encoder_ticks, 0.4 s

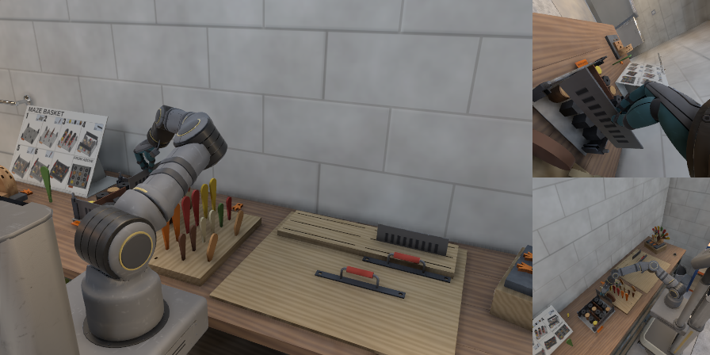R joints 12 64 72 71 -40 42 -52, 550 333 189, 26 8 -96, 0 100 8, 0, tips 12 34 104, 17 45 105, 3 46 105. Torso joints 582. Base. Camera -415 -487 657, 85 38 -38, 41 -91 1
2186,2782,2867,2857,1598,2529,1460,0,12,34,104,17,45,105,3,46,105,582,0,0,2048

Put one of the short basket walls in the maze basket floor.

2184,2801,2866,2851,1598,2531,1433,0,13,48,99,17,37,102,4,41,103,582,0,0,2048
